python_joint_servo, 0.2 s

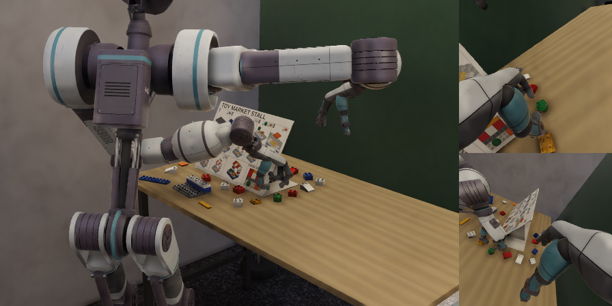R joints 90 111 -78 111 126 -56 -48, 424 -593 273, -10 8 -99, 78 63 -3, 119, tips 21 -14 152, 30 130 154, 6 130 155. L joints 61 -3 -83 104 20 -78 44, 371 -395 43, -11 -4 -99, -61 79 3, 23, tips 24 -28 133, 25 -89 135, 8 -54 92. Torso joints 479. Base. Camera -1552 -537 826, 94 15 -32, 16 -99 0
right.servo_j([1.570, 1.934, -1.368, 1.943, 2.192, -0.977, -0.844])
right.gripper.move(0.119)
right.move_thumb(0.021, -0.014, 0.152)
right.move_index(0.030, 0.130, 0.154)
right.move_middle(0.006, 0.130, 0.155)
left.servo_j([1.071, -0.058, -1.444, 1.817, 0.357, -1.362, 0.770])
left.gripper.move(0.023)
left.move_thumb(0.024, -0.028, 0.133)
left.move_index(0.025, -0.089, 0.135)
left.move_middle(0.008, -0.054, 0.092)
torso.move(0.479)
base.move(0.000, 0.000, 0.000)

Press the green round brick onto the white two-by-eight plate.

right.servo_j([1.570, 1.934, -1.369, 1.942, 2.192, -0.977, -0.844])
left.servo_j([1.068, -0.055, -1.444, 1.819, 0.354, -1.358, 0.771])
left.gripper.move(0.024)
left.move_thumb(0.024, -0.027, 0.133)
left.move_middle(0.008, -0.055, 0.092)
